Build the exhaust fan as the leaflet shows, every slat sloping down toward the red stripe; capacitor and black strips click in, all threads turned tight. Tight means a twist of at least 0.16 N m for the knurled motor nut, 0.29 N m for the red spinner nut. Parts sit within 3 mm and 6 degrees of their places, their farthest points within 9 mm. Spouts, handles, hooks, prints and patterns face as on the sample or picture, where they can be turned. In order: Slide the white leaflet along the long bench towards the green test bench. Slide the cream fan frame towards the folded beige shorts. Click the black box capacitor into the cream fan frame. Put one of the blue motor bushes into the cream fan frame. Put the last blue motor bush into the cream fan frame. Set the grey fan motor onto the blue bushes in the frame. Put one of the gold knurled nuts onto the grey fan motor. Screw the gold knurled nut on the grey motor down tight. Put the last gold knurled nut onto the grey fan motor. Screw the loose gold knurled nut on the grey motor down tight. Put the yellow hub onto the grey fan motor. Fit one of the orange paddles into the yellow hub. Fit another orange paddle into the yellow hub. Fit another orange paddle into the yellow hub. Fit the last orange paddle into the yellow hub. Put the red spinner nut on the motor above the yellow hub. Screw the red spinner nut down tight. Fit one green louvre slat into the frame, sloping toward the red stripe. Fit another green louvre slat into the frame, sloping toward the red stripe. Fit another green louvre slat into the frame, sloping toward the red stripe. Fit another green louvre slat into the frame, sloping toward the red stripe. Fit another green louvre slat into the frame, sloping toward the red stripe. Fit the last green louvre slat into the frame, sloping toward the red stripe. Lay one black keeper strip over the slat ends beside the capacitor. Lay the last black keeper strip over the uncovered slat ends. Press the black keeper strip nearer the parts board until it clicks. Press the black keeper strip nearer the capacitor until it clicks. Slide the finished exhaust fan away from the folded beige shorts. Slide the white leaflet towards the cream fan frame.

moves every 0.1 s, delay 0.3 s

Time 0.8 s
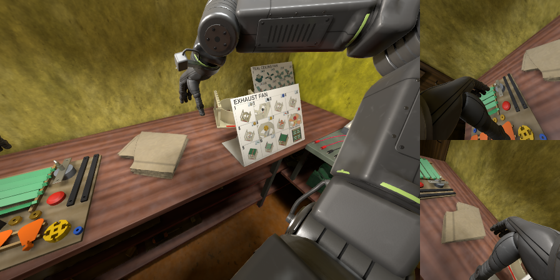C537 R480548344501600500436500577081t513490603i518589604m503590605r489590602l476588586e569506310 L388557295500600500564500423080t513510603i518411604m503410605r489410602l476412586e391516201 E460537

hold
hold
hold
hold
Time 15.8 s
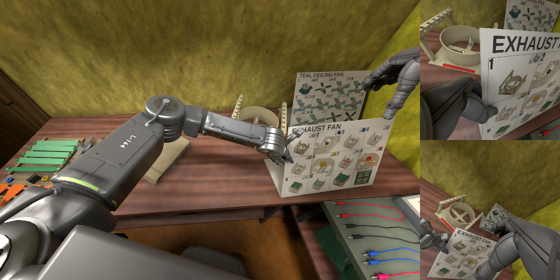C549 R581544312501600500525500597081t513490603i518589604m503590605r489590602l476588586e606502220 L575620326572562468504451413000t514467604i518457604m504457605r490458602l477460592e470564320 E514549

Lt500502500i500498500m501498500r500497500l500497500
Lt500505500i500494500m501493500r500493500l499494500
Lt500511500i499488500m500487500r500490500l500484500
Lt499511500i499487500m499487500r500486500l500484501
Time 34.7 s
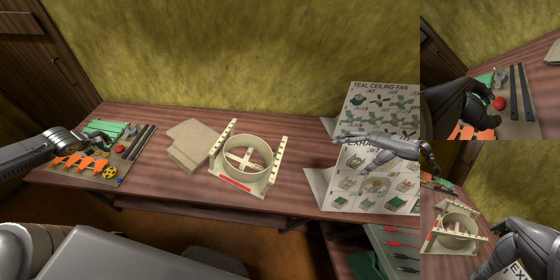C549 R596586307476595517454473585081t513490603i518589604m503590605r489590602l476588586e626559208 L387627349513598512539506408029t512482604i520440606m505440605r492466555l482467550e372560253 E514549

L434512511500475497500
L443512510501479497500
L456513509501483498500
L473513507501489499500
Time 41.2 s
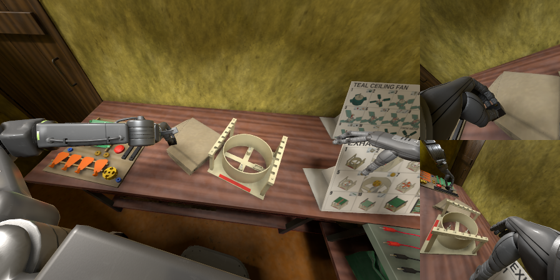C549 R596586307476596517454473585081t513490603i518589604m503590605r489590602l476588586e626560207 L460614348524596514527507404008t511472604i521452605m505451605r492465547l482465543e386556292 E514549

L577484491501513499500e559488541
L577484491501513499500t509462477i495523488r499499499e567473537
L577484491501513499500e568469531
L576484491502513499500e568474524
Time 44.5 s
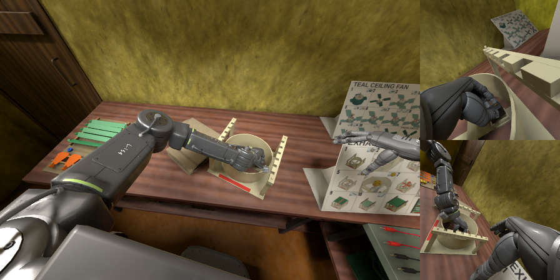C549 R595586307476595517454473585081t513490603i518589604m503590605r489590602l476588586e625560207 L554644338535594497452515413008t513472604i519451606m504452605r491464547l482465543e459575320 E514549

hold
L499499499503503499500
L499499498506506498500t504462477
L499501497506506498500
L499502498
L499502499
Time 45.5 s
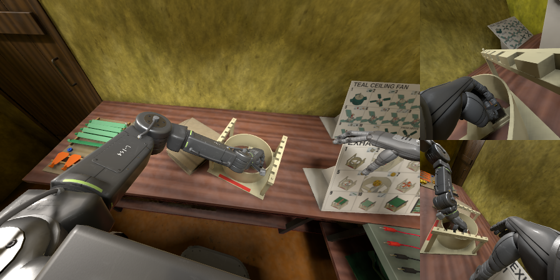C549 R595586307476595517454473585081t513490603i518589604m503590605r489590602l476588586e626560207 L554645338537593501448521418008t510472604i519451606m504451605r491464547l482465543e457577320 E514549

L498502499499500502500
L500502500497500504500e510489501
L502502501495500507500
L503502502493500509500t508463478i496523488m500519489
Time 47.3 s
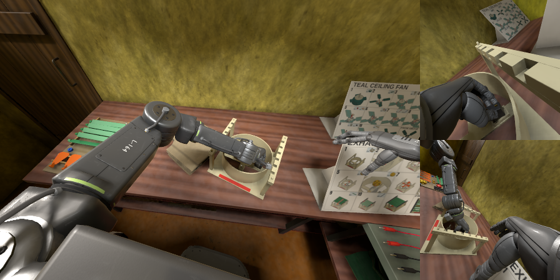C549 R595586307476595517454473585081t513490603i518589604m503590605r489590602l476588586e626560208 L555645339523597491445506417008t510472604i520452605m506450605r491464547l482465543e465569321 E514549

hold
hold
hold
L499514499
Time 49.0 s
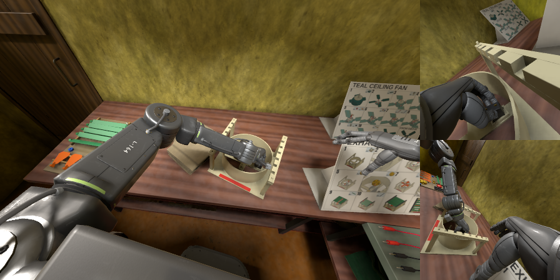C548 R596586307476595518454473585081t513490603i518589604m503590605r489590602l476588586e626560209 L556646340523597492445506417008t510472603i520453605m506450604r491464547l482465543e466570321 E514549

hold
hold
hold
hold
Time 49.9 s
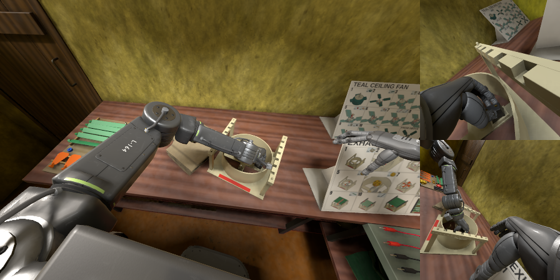C549 R595586307476595517454473585081t513490603i518589604m503590605r489590602l476588586e625560207 L555645338522597491445505417008t509472603i520453605m506450605r491464547l482465543e464569320 E514549

L497495496507493488500e490514498
L498496498t510462478m498521488
hold
L499499499501500499500
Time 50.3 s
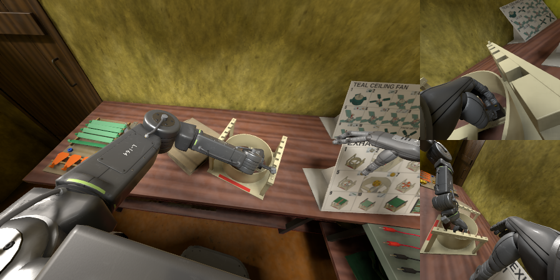C549 R595586307476595517454473585081t513490603i518589604m503590605r489590602l476588586e625560207 L554645338532595503467514407008t509472603i520453605m506450605r491464547l482465543e463576319 E514549

hold
hold
hold
L499503501499501501500
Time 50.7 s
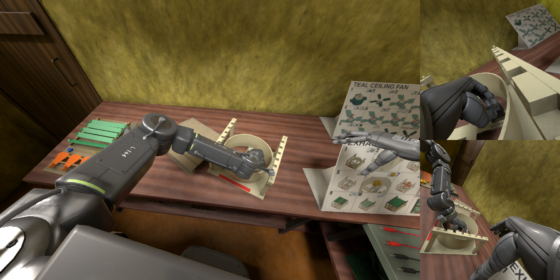C549 R595586307476595517454473585081t513490603i518589604m503590605r489590602l476588586e626560207 L554643337538592507470519406008t509472603i520453605m506450605r491464547l482465543e461577319 E514549

L500506503499501502500
L501507503
L500506501500501501500
L499504500
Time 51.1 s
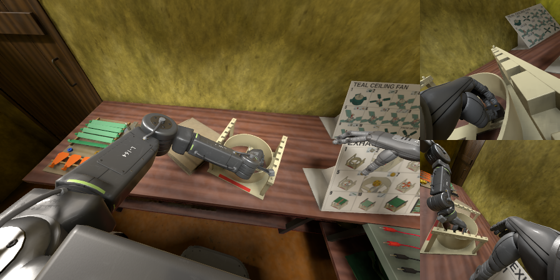C549 R595586307476595517454473585081t513490603i518589604m503590605r489590602l476588586e626560207 L554644338538592506470519407008t509472603i520453605m506450605r491464547l482465543e461577319 E514549

hold
L497503500
L496503501
L497503500499500501500
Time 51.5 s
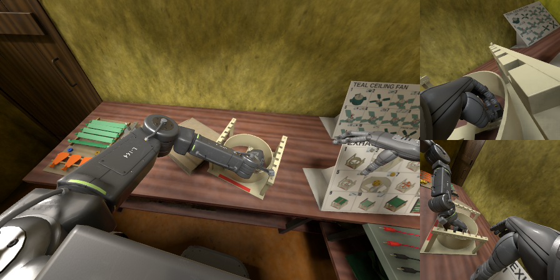C549 R595586307476595517454473585081t513490603i518589604m503590605r489590602l476588586e625560208 L555646338537593506468518407008t510472603i520453605m506450605r491464547l482465543e462578319 E514549

L497503500498500502500
L499504500496500505500
L500504501495500508500
L501504502494500510500
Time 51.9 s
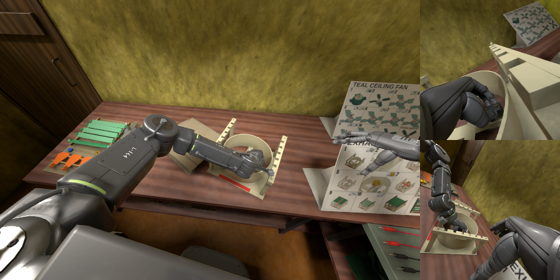C549 R595586307476595517454473585081t513490603i518589604m503590605r489590602l476588586e625560208 L555646338536593505468518407008t510472603i520453605m506450605r491464547l482465543e462578319 E514549

L502505503493500510500t510461476i495520490
L501505502494500508500
L501506502496500506500
hold
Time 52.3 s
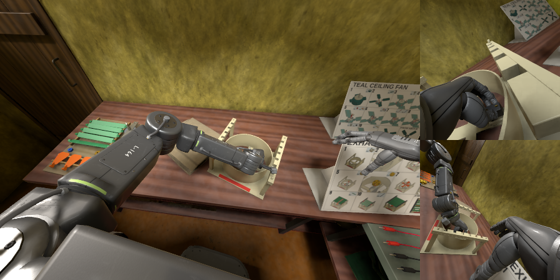C549 R595586307476595517454473585081t513490603i518589604m503590605r489590602l476588586e626560208 L555646339529596501467511406008t510472603i520453605m506450604r491464547l482465543e465576319 E514549

hold
L499506499499500501500
hold
hold
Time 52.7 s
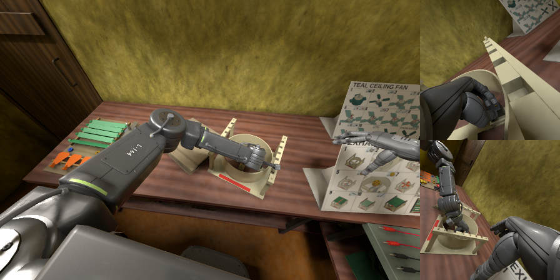C549 R595586307476595517454473585081t513490603i518589604m503590605r489590602l476588586e626560208 L556646340523597497466505406008t510472603i521453605m506450604r491464547l482465543e468573319 E514549

hold
L499508499
L499511499
L499512499
L499513499t508461477m498519490
L499514500
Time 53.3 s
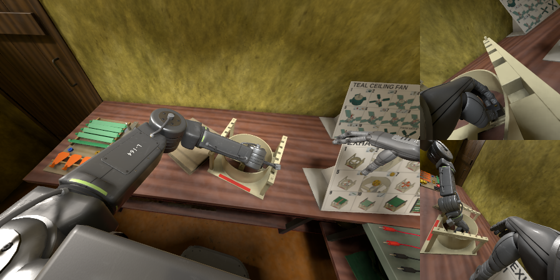C549 R595586307476595517454473585081t513490603i518589604m503590605r489590602l476588586e626560208 L556646339522597497466505406008t510472603i521453605m506450604r491464547l482465543e468573319 E514549

L499514500
hold
hold
L499515500
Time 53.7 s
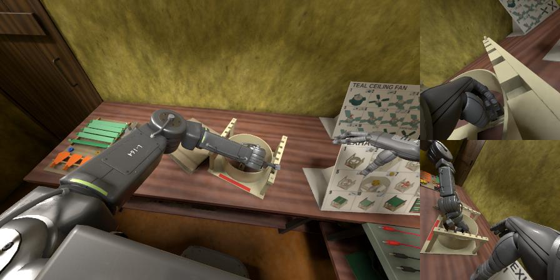C548 R596586307476595518454473585081t513490603i518589604m503590605r489590602l476588586e626560209 L556646340523597497466505406008t509472603i520454605m506451604r491464547l482465543e469574320 E514549

hold
hold
L499515501
L499516501
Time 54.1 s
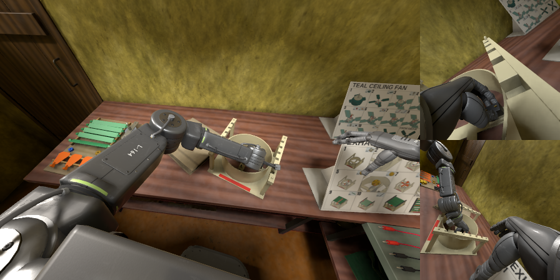C548 R596586307476595518454473585081t513490603i518589604m503590605r489590602l476588586e626560209 L556646340523597497466505406008t509473604i520454605m505451604r491464547l482465543e469574320 E514549

hold
hold
hold
hold
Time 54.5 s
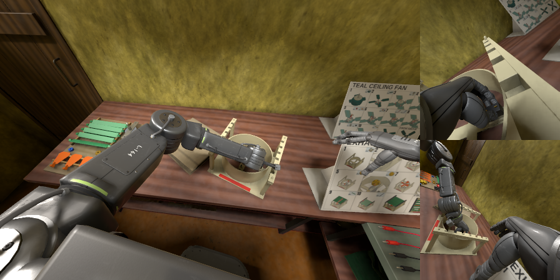C548 R596586307476595518454473585081t513490603i518589604m503590605r489590602l476588586e626560209 L556646340523597497466505406008t509473604i520454604m505451603r491464547l482465543e469574320 E514549

hold
L499499501
L499498501
L499498501
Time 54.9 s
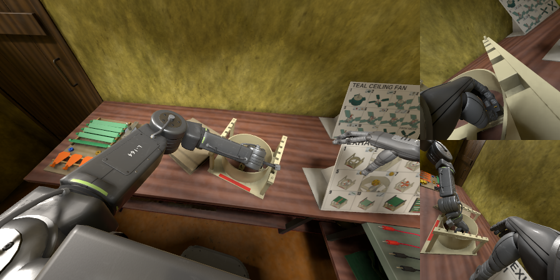C548 R596586307476595518454473585081t513490603i518589604m503590605r489590602l476588586e626560209 L556646340523597497466505406008t509474604i520455604m505451603r491464547l482465543e469574320 E514549

hold
hold
hold
hold
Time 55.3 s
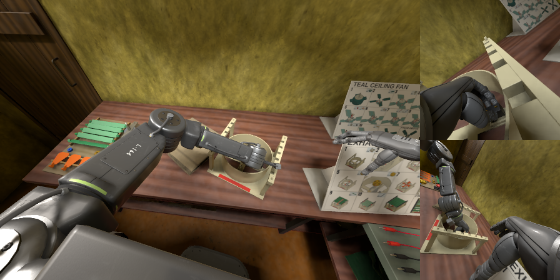C549 R595586307476595517454473585081t513490603i518589604m503590605r489590602l476588586e625560207 L555645339522597496466504406008t509473604i520454605m505451604r491464547l482465543e468573319 E514549

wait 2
L498501500499502499500
L497502500499503498500
L496500499503503493500
L495497498506501489500
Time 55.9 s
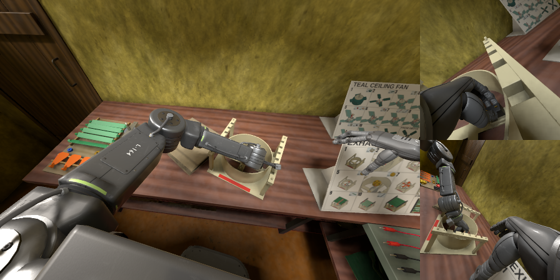C549 R595586307476595517454473585081t513490603i518589604m503590605r489590602l476588586e625560207 L555645339522597496466504406008t509473604i520454605m505451604r491464547l482465543e467573319 E514549

L495497498506500490500
L497497498504500493500
Lt509461477i495520489m499520488
hold
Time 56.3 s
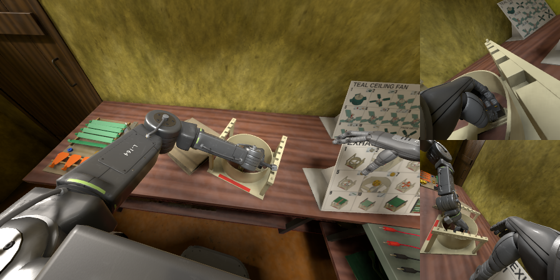C549 R595586307476595517454473585081t513490603i518589604m503590605r489590602l476588586e625560208 L555645339527596497464508407008t509473604i520454605m505451604r491464547l482465543e464575319 E514549

hold
hold
hold
L499501499504498501500
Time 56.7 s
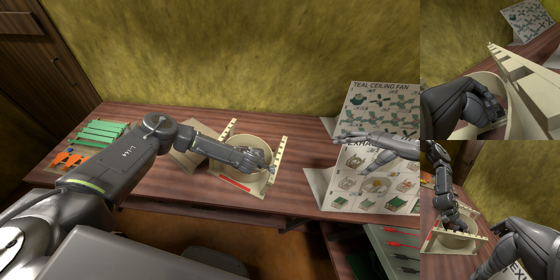C549 R595586307476595517454473585081t513490603i518589604m503590605r489590602l476588586e625560207 L555645338533594501465513407008t508473604i520454605m504451605r491464547l482465543e462577319 E514549

L500502499508497502500e510503497
L500503498508497502500
L500503499
L499504499
L498503500
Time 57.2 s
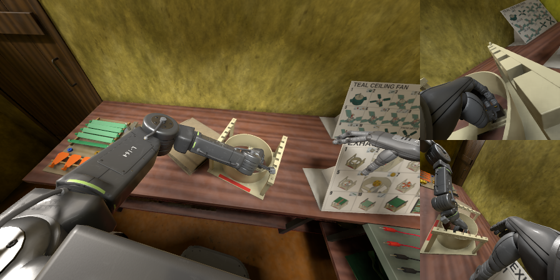C549 R595586307476595517454473585081t513490603i518589604m503590605r489590602l476588586e626560207 L555645338532595504466516407008t508473604i520454605m504451605r491464547l482465543e463577319 E514549

L497503501
L497503501
L497504500499500501500
L497504500498500502500
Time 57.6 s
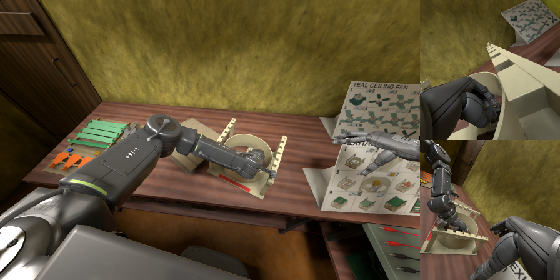C549 R595586307476595517454473585081t513490603i518589604m503590605r489590602l476588586e625560208 L555646339531595509467520408008t508473604i520454605m504451604r491464547l482465543e464578318 E514549

L498504500497500505500
L500505501495500507500
L501505502494500509500
L502506502493500510500
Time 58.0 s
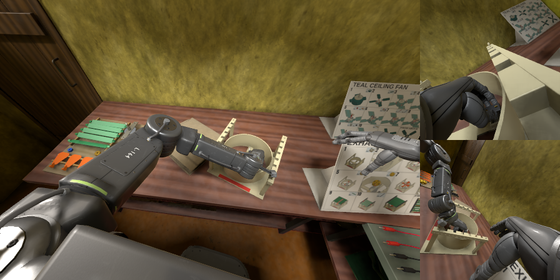C549 R595586307476595517454473585081t513490603i518589604m503590605r489590602l476588586e625560208 L555646339530595509467519408008t509473604i520454605m504451604r491464547l482465543e464578319 E514549

L501506502494500508500
L501507501495500506500
hold
hold
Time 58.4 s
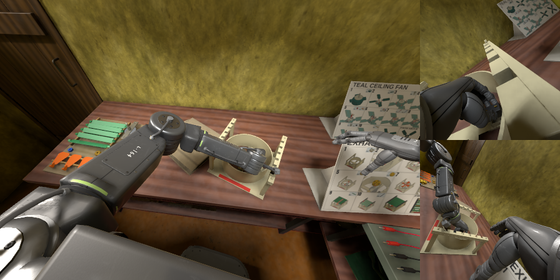C549 R595586307476595517454473585081t513490603i518589604m503590605r489590602l476588586e626560208 L556646339522597504466511407008t509473604i520454605m504451604r491464547l482465543e468575319 E514549

hold
hold
hold
hold
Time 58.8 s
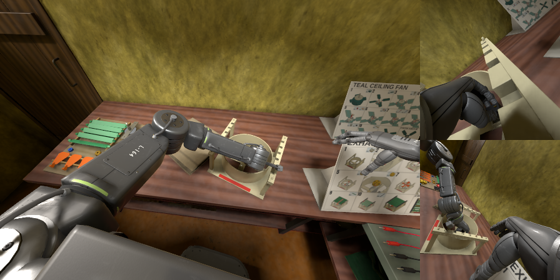C549 R595586307476595517454473585081t513490603i518589604m503590605r489590602l476588586e626560208 L556646340517599500465506406008t508473604i520454605m504451604r491464547l482465543e470574318 E514549

L499505499
L499504499
L500503499
L500502498
L499501497
hold
L498501498
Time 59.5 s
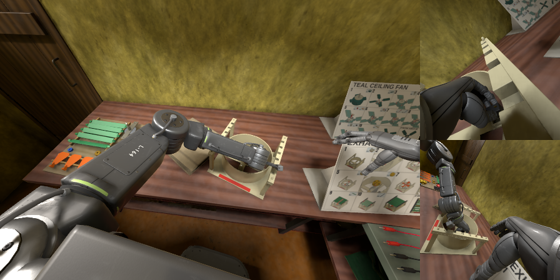C549 R595586307476595517454473585081t513490603i518589604m503590605r489590602l476588586e626560208 L556646340517599500465506406008t508473604i520454605m504451604r491464547l482465543e470574318 E514549

L498500499
hold
L498499499
L498499500
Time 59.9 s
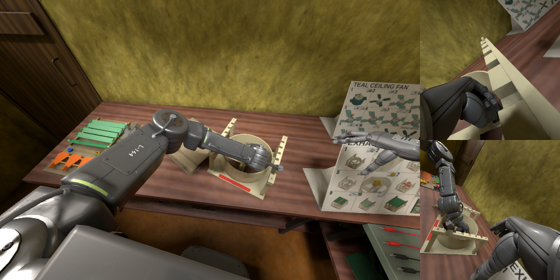C549 R595586307476595517454473585081t513490603i518589604m503590605r489590602l476588586e626560207 L556645339517599500465506406008t508473604i520454605m504451604r491464547l482465543e470574318 E514549

L498501501
L498502501
Lt510462478m499520487
L498503500
